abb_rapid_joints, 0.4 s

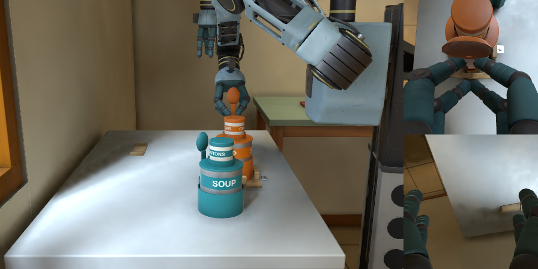R joints -24 130 41 100 127 -93 -57, 436 -290 297, 0 0 -100, 0 100 0, 112, tips 19 -66 131, 19 66 131, -19 66 131, -19 -66 131. L joints 128 -13 -119 90 -43 95 93, 316 3 153, -15 55 -82, 97 23 -2, 6, tips 18 10 130, 19 -12 131, -19 -5 130, -19 5 130. Torso joints 673. Base. Camera 163 1139 396, 20 -95 -25, -98 -20 0
T_ROB_R: MoveAbsJ [-24.1,129.9,41.2,99.6,127.1,-93.0,-56.9], vmax, fine, tool0;
T_ROB_R: g_MoveTo 111.7;
T_ROB_R: Set_thumb [18.6,-65.9,131.1];
T_ROB_R: Set_index [18.6,65.7,131.2];
T_ROB_R: Set_middle [-18.6,65.7,131.2];
T_ROB_R: Set_ring [-18.6,-65.7,131.2];
T_ROB_L: MoveAbsJ [127.6,-13.2,-118.5,90.1,-43.1,94.6,93.2], vmax, fine, tool0;
T_ROB_L: g_MoveTo 6.3;
T_ROB_L: Set_thumb [18.5,10.3,130.3];
T_ROB_L: Set_index [18.6,-12.2,130.8];
T_ROB_L: Set_middle [-18.6,-5.5,130.0];
T_ROB_L: Set_ring [-18.6,5.2,130.1];
Set_torso [673.0];
Set_base [0.0,0.0,0.0];

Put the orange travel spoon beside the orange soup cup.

T_ROB_L: MoveAbsJ [126.0,-14.0,-120.0,90.1,-44.1,92.8,93.4], vmax, fine, tool0;
T_ROB_L: g_MoveTo 0.0;
T_ROB_L: Set_thumb [18.5,-1.4,125.0];
T_ROB_L: Set_index [18.6,6.0,122.0];
T_ROB_L: Set_middle [-18.6,10.5,120.9];
T_ROB_L: Set_ring [-18.6,-11.7,121.1];
Set_base [-0.2,0.0,0.0];
